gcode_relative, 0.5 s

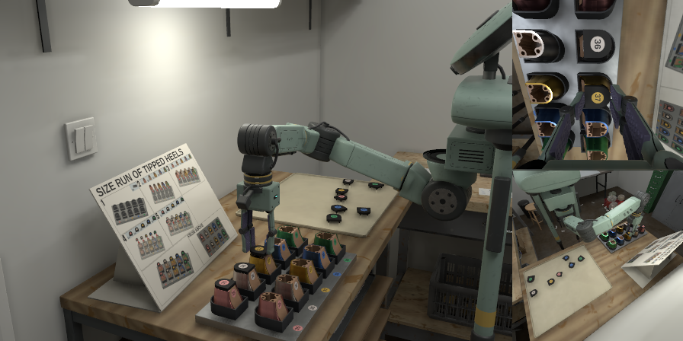R 581 372 951, 0 0 -100, 100 1 0, 41. Base. Camera 82 1337 1451, 44 -85 -29, -89 -46 -2

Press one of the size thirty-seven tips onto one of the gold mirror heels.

G91 G1 X-0.2 Y0.0 Z-16.4 A-0.5 B0.2 C0.0 S30.3
